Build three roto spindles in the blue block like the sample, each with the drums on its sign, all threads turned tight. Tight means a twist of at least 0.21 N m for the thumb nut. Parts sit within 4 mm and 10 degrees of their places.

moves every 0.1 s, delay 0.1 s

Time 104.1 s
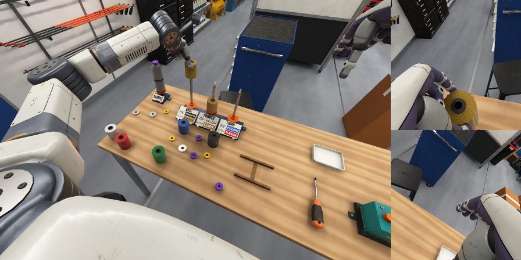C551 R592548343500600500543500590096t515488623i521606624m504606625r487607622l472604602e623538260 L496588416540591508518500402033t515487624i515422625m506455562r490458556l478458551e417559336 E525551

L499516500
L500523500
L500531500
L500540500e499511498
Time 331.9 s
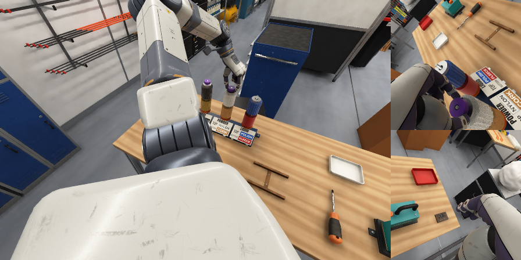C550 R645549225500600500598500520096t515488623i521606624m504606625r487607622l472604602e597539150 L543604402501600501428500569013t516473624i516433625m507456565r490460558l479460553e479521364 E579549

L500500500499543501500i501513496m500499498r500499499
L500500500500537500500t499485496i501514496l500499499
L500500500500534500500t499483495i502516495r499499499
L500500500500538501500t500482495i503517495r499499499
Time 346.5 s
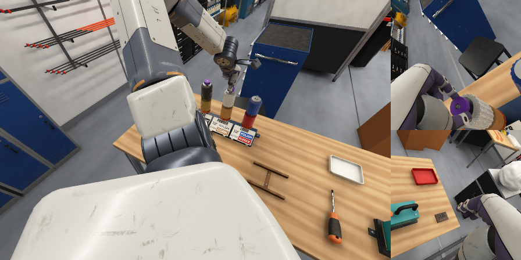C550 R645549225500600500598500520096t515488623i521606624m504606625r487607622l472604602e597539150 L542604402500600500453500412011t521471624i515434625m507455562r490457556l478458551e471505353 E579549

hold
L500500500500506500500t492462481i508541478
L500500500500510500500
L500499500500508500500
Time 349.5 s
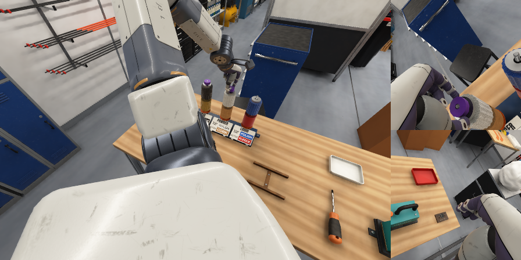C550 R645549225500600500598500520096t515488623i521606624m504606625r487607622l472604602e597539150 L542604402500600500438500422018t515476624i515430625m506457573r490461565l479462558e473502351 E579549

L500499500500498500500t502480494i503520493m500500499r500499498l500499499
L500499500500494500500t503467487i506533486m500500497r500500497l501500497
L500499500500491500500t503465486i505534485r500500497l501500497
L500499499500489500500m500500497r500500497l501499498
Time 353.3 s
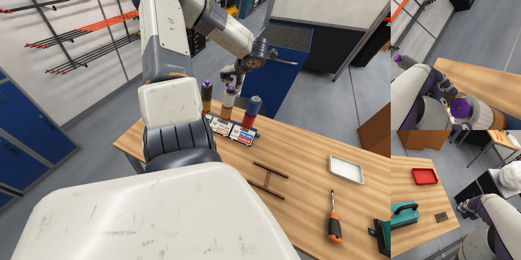C550 R645549225500600500598500520096t515488623i521606624m504606625r487607622l472604602e597539150 L542603402500600500548500412031t515485624i515422625m506457572r490459563l478461556e483516362 E579549

L499501500500450500500r500500502
L499500500500450501500r500500502l501500502
L500500500499450501500
L500500500500451500500e531499498
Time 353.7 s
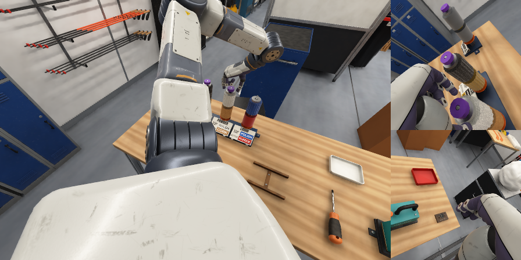C550 R645549225500600500598500520096t515488623i521606624m504606625r487607622l472604602e597539150 L542604402500600500595500469031t515485624i515422625m506457574r490459565l478461558e495525367 E579549

L500500500500451500500l500500501
L501499500500450500500
L500500500500451500500
L500500500500458500500
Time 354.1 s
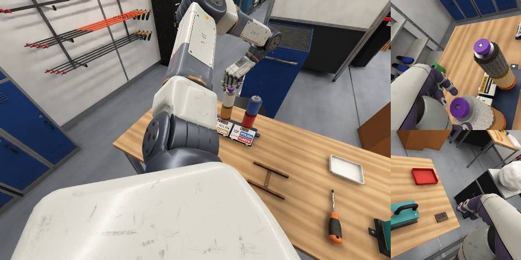C550 R645549225500600500598500520096t515488623i521606624m504606625r487607622l472604602e597539150 L542603402500600500591500541031t515485624i515422625m506457574r490459566l479461559e505526367 E579549

L499499500500468499500
L499495500500478499500
L500489500500485500500
L500483499500488500500
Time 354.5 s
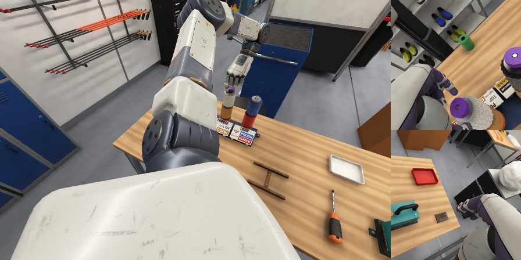C550 R645549225500600500598500520096t515488623i521606624m504606625r487607622l472604602e597539150 L542602402500600500560500580031t515485624i515422625m506457574r490459566l479461560e505530368 E579549

L501480499500490500500
L500481500500492500500
L500486501500494500500
L499493500
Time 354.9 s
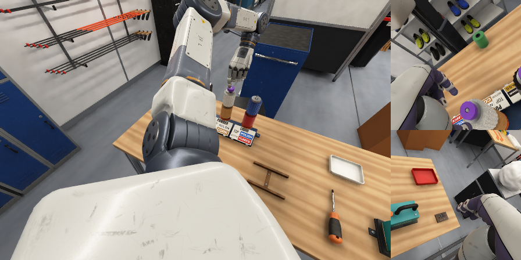C550 R645549225500600500598500520096t515488623i521606624m504606625r487607622l472604602e597539150 L542595402500600500547500588031t515485624i515422625m506457574r490459566l479461560e502528368 E579549

L500498500
hold
hold
hold
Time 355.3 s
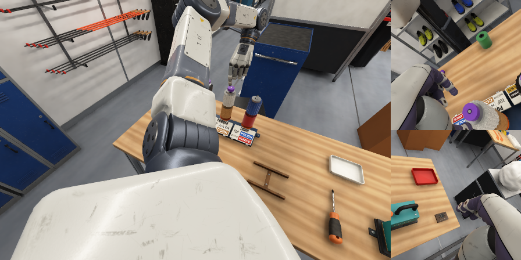C550 R645549225500600500598500520096t515488623i521606624m504606625r487607622l472604602e597539150 L542593402500600500545500589031t515485624i515422625m506457574r490459566l479461560e502528368 E579549

L495500491500497500500e487495499
L490500481500494500500e476489498
L486502470500491500500e470482494
L484505464500488500500e470476490
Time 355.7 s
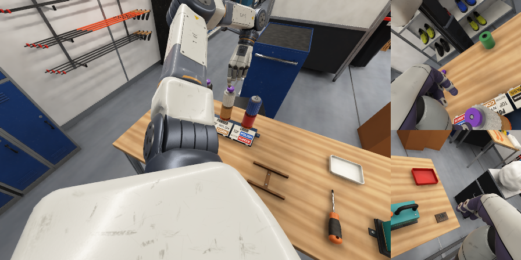C550 R645549225500600500598500520096t515488623i521606624m504606625r487607622l472604602e597539150 L540593398500600500541500591031t515485624i515422625m506457574r490459566l479461560e497526367 E579549

L487511458500486500500e472477489
L494519454499485500500e478482490
L500526452499484500500
L503529452499483500500
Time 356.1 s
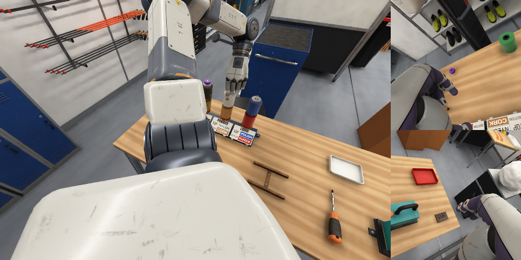C550 R646549225500600500598500520096t515488623i521606624m504606625r487607622l472604602e597539150 L536597383500600501526499597031t515485624i515422625m506457574r490459566l479461560e486516363 E579549

L503530451499483500500
L503530451500484500500
L503529451500484499500
L503529451500484499500
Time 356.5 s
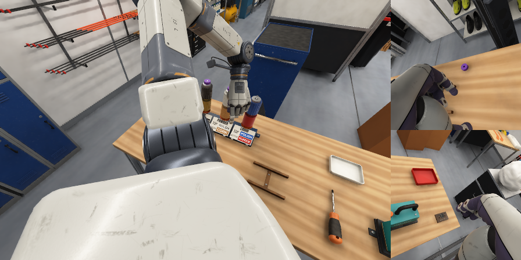C550 R645549225500600500598500520096t515488623i521606624m504606625r487607622l472604602e597539150 L537611360499600500499500600031t515485624i515422625m506457574r490459566l479461560e482513361 E579549

L504529451500484499500
L504530452500484500500
L503530452499483500500
L503530451499483499500
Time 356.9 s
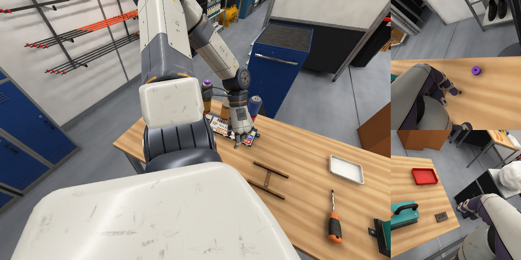C550 R645549225500600500598500520096t515488623i521606624m504606625r487607622l472604602e597539150 L538623339499600501475499597031t515485624i515422625m506457574r490459566l479461560e483514362 E579549

L503529451500484499500
L503528453500485499500
L504527456500485499500
L503526462500487499500
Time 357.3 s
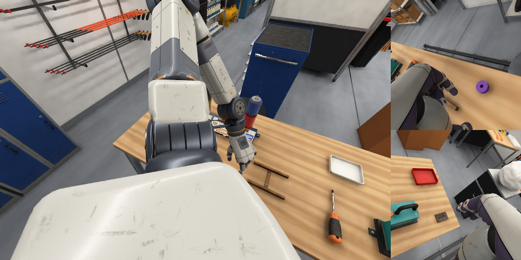C550 R645549225500600500598500520096t515488623i521606624m504606625r487607622l472604602e597539150 L539634321499600500455500589031t515485624i515422625m506457574r490459566l479461560e490522366 E579549

L502522470500490499500
L501516483500494499500
L500509493e506515502
L500504499e500507501
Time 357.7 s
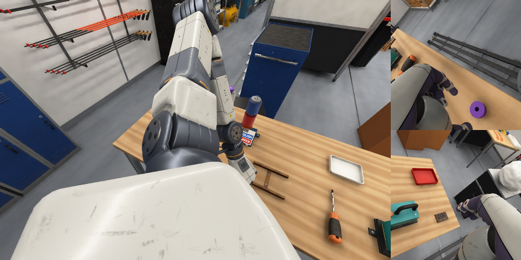C550 R645549225500600500598500520096t515488623i521606624m504606625r487607622l472604602e597539150 L539644306500600500441500580031t515485624i515422625m506457574r490459566l479461560e503531369 E579549

L500501500500500500500e498502501
hold
hold
hold
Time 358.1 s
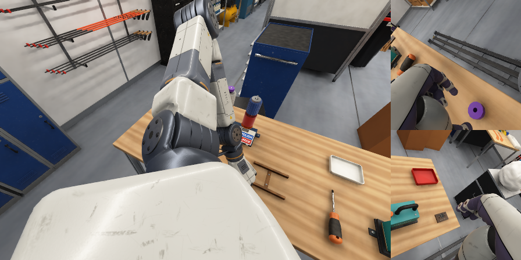C550 R645549225500600500598500520096t515488623i521606624m504606625r487607622l472604602e597539150 L540646305500600500440500580031t515485624i515422625m506457574r490459566l479461560e503533369 E579549

L498510499
L496520497
L496525497
L498524498
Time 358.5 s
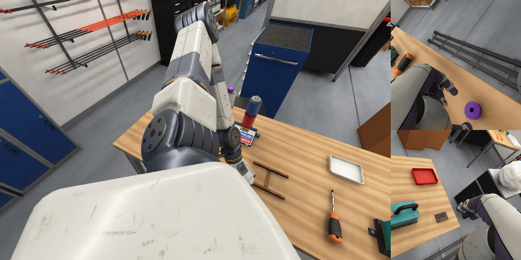C550 R645549225500600500598500520096t515488623i521606624m504606625r487607622l472604602e597539150 L539650304500600500440500580031t515485624i515422625m506457574r490459566l479461560e503538370 E579549

L499519498
L499512499
L500505500
L500502500
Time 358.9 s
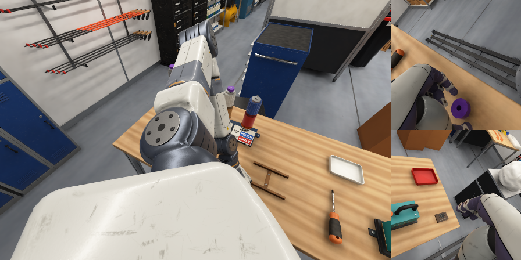C550 R645549225500600500598500520096t515488623i521606624m504606625r487607622l472604602e597539150 L538658303500600500440500580031t515485624i515422625m506457574r490459566l479461560e504546371 E579549

hold
hold
Lt499495500i500505500
hold
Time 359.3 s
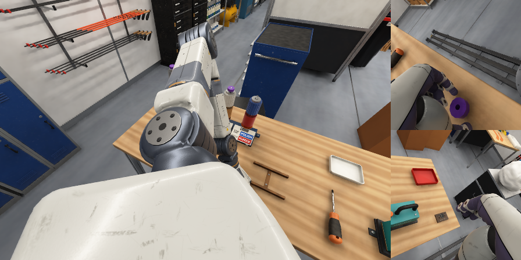C550 R645549225500600500598500520096t515488623i521606624m504606625r487607622l472604602e597539150 L538659303500600500440500580031t515485624i515422625m506457574r490459566l479461560e504547371 E579549

Lt500495500i500505500
Lt500496500i500505500
Lt500496500i500505500
Li500505500
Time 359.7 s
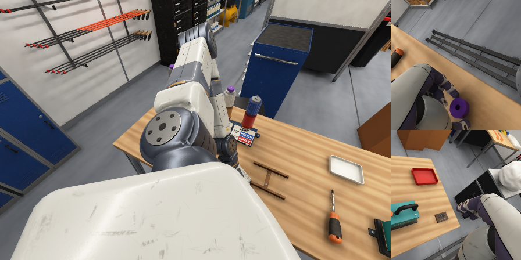C550 R645549225500600500598500520096t515488623i521606624m504606625r487607622l472604602e597539150 L538659303500600500440500580023t515480624i515427625m506457574r490459566l479461560e504547371 E579549

Lt500496500i500506500
Lt500496500i500506500
Lt500496500i500506500
Li501505498r500500499
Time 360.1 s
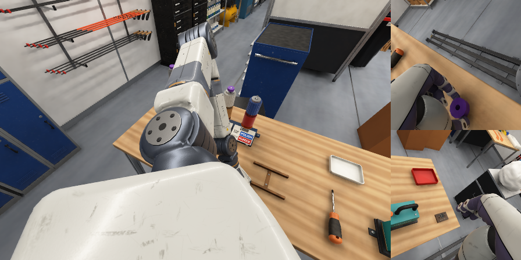C550 R645549225500600500598500520096t515488623i521606624m504606625r487607622l472604602e597539150 L538659303500600500440500580017t515476624i515433626m506457574r490459566l479461560e504547371 E579549

Lt501488497i502513496m500500498r500500497l500500498
Lt502479494i503519493m500500497l501500497
L500499500t502478493i503519493m500500497r500500497
L500497500t501478493i503521493m500500497r500500497l501499497
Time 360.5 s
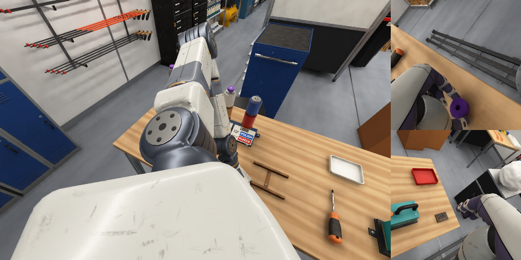C550 R645549225500600500598500520096t515488623i521606624m504606625r487607622l472604602e597539150 L538659303500600500440500580014t515475624i515435625m507457572r490459564l479461557e504547371 E579549

L500493501t501479494m500500497r500500497
L502484507500499500500m500500497r500500497l500500498
L505476513500498500500m500500497r500500497l500500498
L508474520500496500500
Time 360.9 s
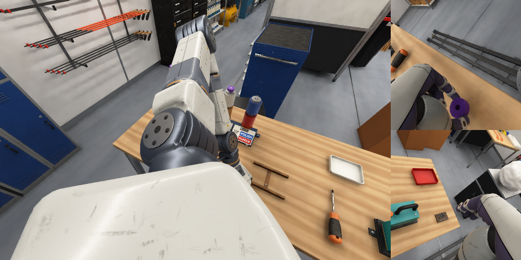C550 R645549225500600500598500520096t515488623i521606624m504606625r487607622l472604602e597539150 L539654305500600500439500579014t516474624i515435625m507457568r490459560l479460555e502543371 E579549

L510475526501495500500m500500497r500499497l500499498
L512475531501495500500
L513473536500494500500
L515470540500494500500m500499498r499499499l500499498
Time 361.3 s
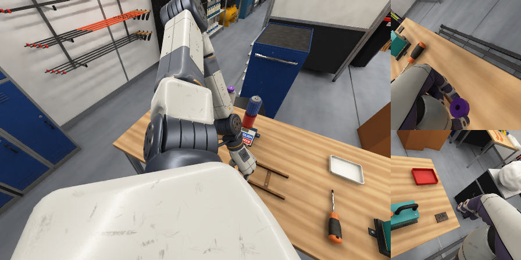C550 R645549225500600500598500520096t515488623i521606624m504606625r487607622l472604602e597539150 L542644315500600500434500575014t516474624i515435625m507457565r490459558l479459552e495530369 E579549

L516468541500493500500e478473489
L516467542500493500500e481476488
L516468541500493500500m500499499r500499499e484479489
L516469541500493500500e488483490
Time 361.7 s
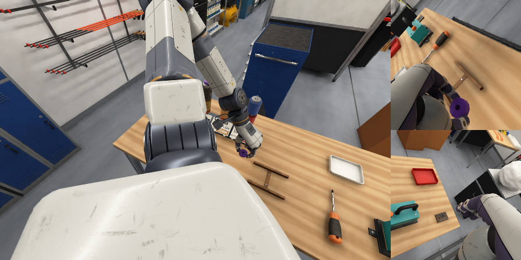C550 R645549225500600500598500520096t515488623i521606624m504606625r487607622l472604602e597539150 L549631332500600500427500569014t516474624i515435625m507456563r490458557l478458551e485519364 E579549

L516468542500493500500e491485491
L515468542501493500500e495485491
L515468542501493500500e498488493
L516469541500493500500
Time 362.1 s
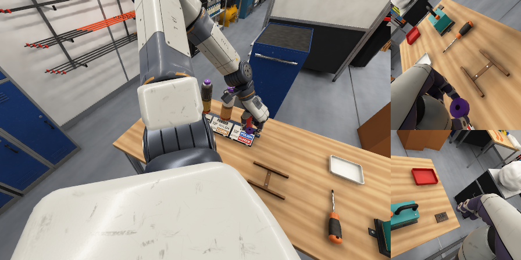C550 R645549225500600500598500520096t515488623i521606624m504606625r487607622l472604602e597539150 L556616352500600500420500560015t516474624i515435625m507455563r490457556l478458551e481512360 E579549

L516468542500493500500
L515469542500493500500
L516469543500492500500
L516473543500493500500
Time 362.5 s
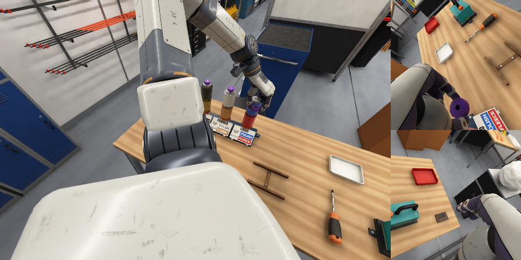C550 R645549225500600500598500520096t515488623i521606624m504606625r487607622l472604602e597539150 L563602370500600500414500551015t516474624i515435625m507455563r490457556l478458551e482508358 E579549

L517479544501493500500
L516487543500493500500
L513495535500494500500
L509500525500496500500
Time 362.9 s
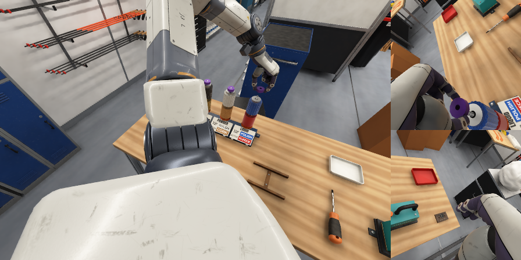C550 R645549225500600500598500520096t515488623i521606624m504606625r487607622l472604602e597539150 L569594388500600500409500541015t516474624i515435625m507455563r490457556l478458551e488510360 E579549

L504500511
L500500501
Lt500479494
hold
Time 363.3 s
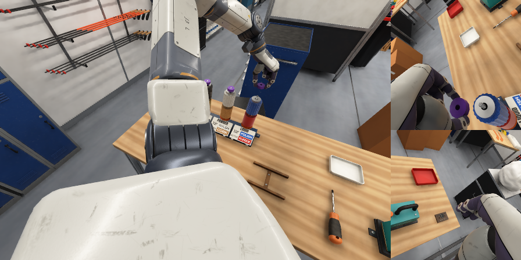C550 R645549225500600500598500520096t515488623i521606624m504606625r487607622l472604602e597539150 L571594392500600500408500539015t516474624i515435625m507455563r490457556l478458551e491513362 E579549

hold
hold
hold
L498502496
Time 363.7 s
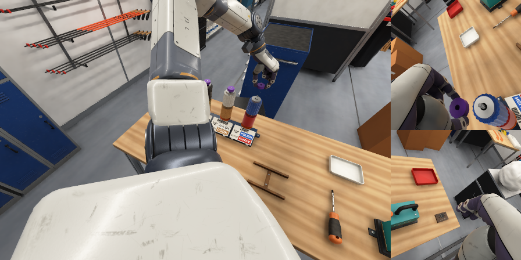C550 R645549225500600500598500520096t515488623i521606624m504606625r487607622l472604602e597539150 L571594392500600500408500539015t515474624i515435625m507455563r490457556l478458551e491513362 E579549

L496505491
L495507488
L495509487
L496508491
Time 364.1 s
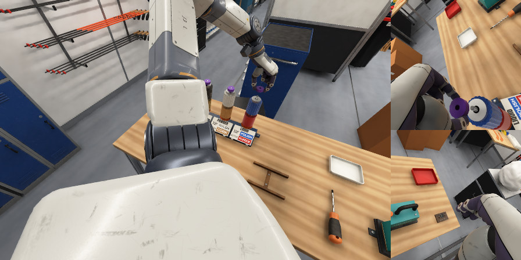C550 R645549225500600500598500520096t515488623i521606624m504606625r487607622l472604602e597539150 L570597389500600500408500539015t515474624i515435625m507455563r490457556l478458551e489512361 E579549

L498507496
L499506499
L500506499
L500505500
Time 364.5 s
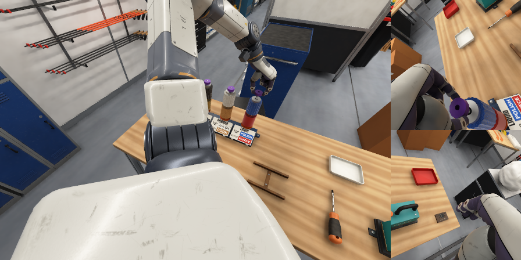C550 R645549225500600500598500520096t515488623i521606624m504606625r487607622l472604602e597539150 L569600387500600500408500539015t515474624i515435625m507455563r490457556l478458551e488512361 E579549

L500504500
hold
hold
hold
L500502500t501482495i503518494
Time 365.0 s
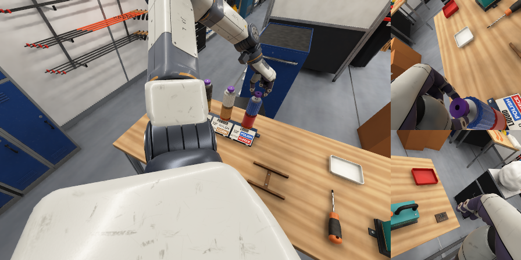C550 R645549225500600500598500520096t515488623i521606624m504606625r487607622l472604602e597539150 L569601387500600500408500540015t515474624i515435625m507455563r490457556l478458551e488513362 E579549

L500504500t501485496i503516495
L500505501t500486496i502515496
L500504501t500487497i502514497
L500502500500505500500i502513497
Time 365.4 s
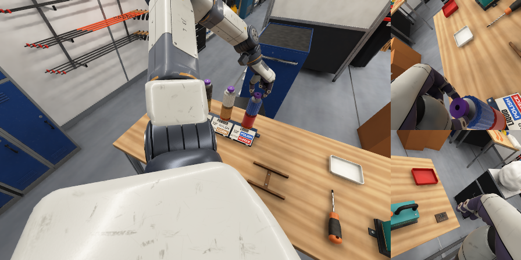C550 R645549225500600500598500520096t515488623i521606624m504606625r487607622l472604602e597539150 L569602387500600500408500539015t514474624i515434625m507455563r490457556l478458551e488514362 E579549

L500501500500513500500t500488497
L500500500500526500500t500490498i502511497
L500500500500538500500t500492498i501509497
L500500501500544500500t500493499i501508498l500500501
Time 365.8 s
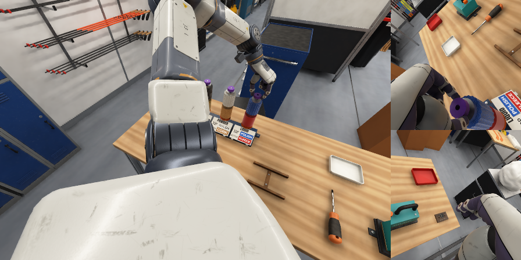C550 R645549225500600500598500520096t515488623i521606624m504606625r487607622l472604602e597539150 L569603387500600500422500563015t514475624i515434626m507455563r490457556l478458551e490518365 E579549

L500500501500546500500t500494499i501507499m500500501r500500501
L500500500500548501500t500491498i502510498
L500500499501550501500t499491498i502512497
L500501499500551500500t499494498i501510497r500500499
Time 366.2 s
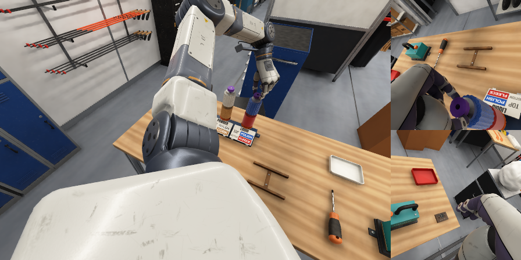C550 R645549225500600500598500520096t515488623i521606624m504606625r487607622l472604602e597539150 L569603387500600500480500598015t515474624i515433626m507455563r490457557l478458551e504527367 E579549

L500500500500551500500t499495499i501508498
L500500500500552501500i501507498m500501501r500500501l501501501
L500500500500552501500t499492498i502510497
L500500500500552500500t499488497i502513496r500500501l501500500
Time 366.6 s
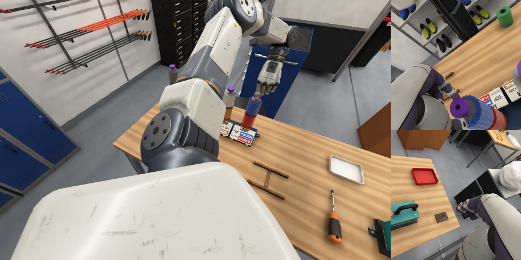C550 R645549225500600500598500520096t515488623i521606624m504606625r487607622l472604602e597539150 L568603387500600500544500590016t515475624i515434626m507455564r490457556l478458552e523528363 E579549

L500500500500551500500t500487497i502514496m500500499r500500499
L500500500500551500500t500484496i503517495m500499499
L500500500500551500500t500483496i503518495l500500499
L501500500500552500500r500499499
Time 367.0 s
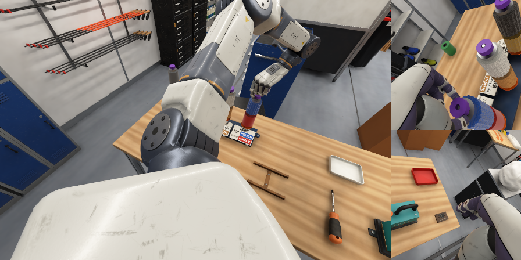C550 R645549225500600500598500520096t515488623i521606624m504606625r487607622l472604602e597539150 L568603387500600500594500535014t515474624i515434625m507455564r490458557l479458552e528523359 E579549

L500500500500551500500t500484496i502517495m500500499
L500500500500551500500t500487497i502515496
L500500500500551500500t499490498i502513497
L500500500500551500500t499492498i502511497
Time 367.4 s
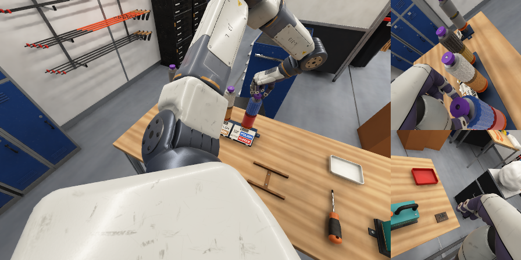C550 R645549225500600500598500520096t515488623i521606624m504606625r487607622l472604602e597539150 L568603387500600500588500452014t515474624i515434626m507455563r490457556l478459551e523515358 E579549

L500500500500551500500t499494499i502509498
L500500500500551500500t499495499i501507499m500500501
L500500500500551500500t499496499i501506499m500500502r500501501l500500501
L500500500500551499500t499496499i501505499m500501503r500501502l500501502
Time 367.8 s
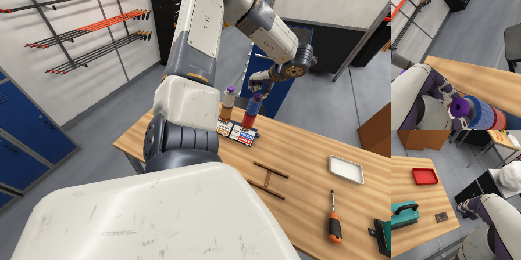C550 R645549225500600500598500520096t515488623i521606624m504606625r487607622l472604602e597539150 L568603387499600500531500405015t515475624i515434626m507455563r490457556l478459551e508511360 E579549

L500500500500551499500t499497499m500501504r500501503l501501503
L500500500501547500500t499498500i500504499m500501504r500501503l501501503e460500498
L500500500501542500500m499500504r500501503l501501503
L500500499500527500500t500495499i501507498
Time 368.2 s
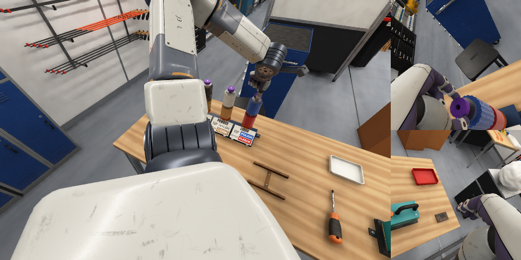C550 R646549225500600500598500520096t515488623i521606624m504606625r487607622l472604602e597539150 L569603387500600500460500408015t515475624i515434626m507456567r490458560l479460554e488513361 E579549

L501499499500511499500i501506499m499500500l500500501
Lt500497499i501505499
Lt500496499i501507498m500500499l500499499
L500500500500499500500i501506498r500500499
L500500500500495500500t500498500i500502500
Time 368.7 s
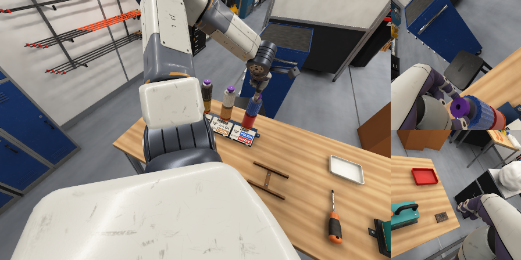C550 R645549225500600500598500520096t515488623i521606624m504606625r487607622l472604602e597539150 L568603387500600500445500416015t515475624i515434626m506456568r490459561l479460555e483512360 E579549

L500499500500490500500t500501500i500499500r500500501l500501501
L501499500500478500500t500503500i500497500r500500501
L501500500500464500500t500505500i500495500e526506506
L500501500500453501500t501505500i500493500m500500502r500500502l500500502
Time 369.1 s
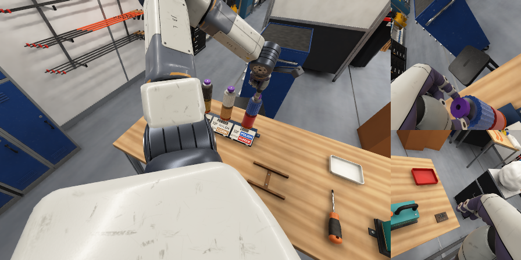C550 R645549225500600500598500520096t515488623i521606624m504606625r487607622l472604602e597539150 L568603387500600500455500411016t514476624i515433626m506456568r490459561l478460555e486513361 E579549

L500501500500448501500t501501500i500496500e548500500
L501500500500446500500m500500505r500501503
L501500500500446500500t500499500i500501500r500500502l500500502
L500500500500445500500m500500502
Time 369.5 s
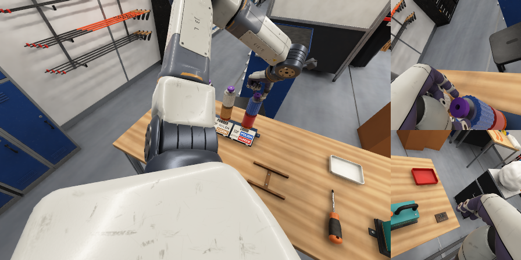C550 R645549225500600500598500520096t515488623i521606624m504606625r487607622l472604602e597539150 L568603387500600500531500405023t515479624i515427626m506456570r491459563l478460557e504513362 E579549

L500500500500446500500m500500502r500500502
L500500500500447500500l501500501
L500500500499447500500
L500500500499446500500
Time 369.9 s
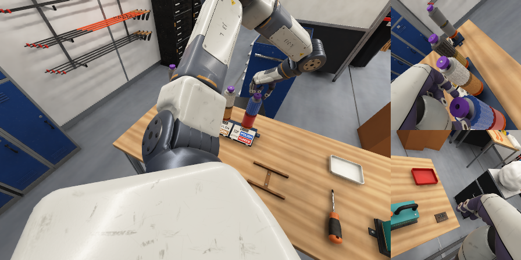C550 R645549225500600500598500520096t515488623i521606624m504606625r487607622l472604602e597539150 L568603387500600501590500456022t515479624i515427626m506457573r491459566l478460559e521516359 E579549

L500500500500446500500
L500500500500446500500
L500500500500447499500
L499500501500447499500
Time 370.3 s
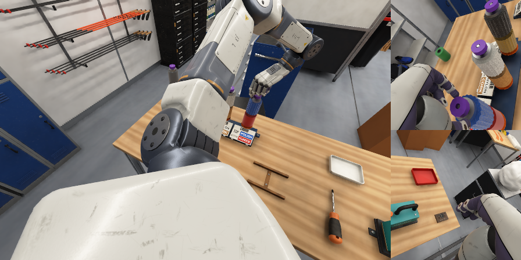C550 R645549225500600500598500520096t515488623i521606624m504606625r487607622l472604602e597539150 L569603387499600500594500534022t515479624i515427626m506457574r491459566l479461559e528523359 E579549

L499500501500446500500
L499500500500446500500
L500500500500446499500
L499500500500446499500
